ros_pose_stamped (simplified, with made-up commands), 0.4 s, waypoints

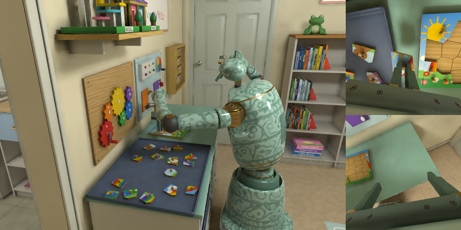R 391 -397 298, 56 0 -83, 0 -100 0, 110. L 583 202 82, -1 2 -100, -18 -98 -2, 9. Base. Camera -98 1433 686, 41 -85 -34, -90 -43 -1
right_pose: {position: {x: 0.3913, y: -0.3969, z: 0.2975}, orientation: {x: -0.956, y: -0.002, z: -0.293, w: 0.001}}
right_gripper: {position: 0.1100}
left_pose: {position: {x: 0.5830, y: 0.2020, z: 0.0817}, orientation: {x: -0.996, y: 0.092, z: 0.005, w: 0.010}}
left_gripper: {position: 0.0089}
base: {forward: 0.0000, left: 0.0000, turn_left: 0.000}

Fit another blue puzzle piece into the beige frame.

right_pose: {position: {x: 0.3911, y: -0.3968, z: 0.2977}, orientation: {x: -0.956, y: -0.002, z: -0.293, w: 0.001}}
left_pose: {position: {x: 0.6025, y: 0.1204, z: 0.0676}, orientation: {x: -0.996, y: 0.087, z: 0.000, w: 0.009}}
left_gripper: {position: 0.0002}
base: {forward: 0.0003, left: -0.0001, turn_left: -0.001}
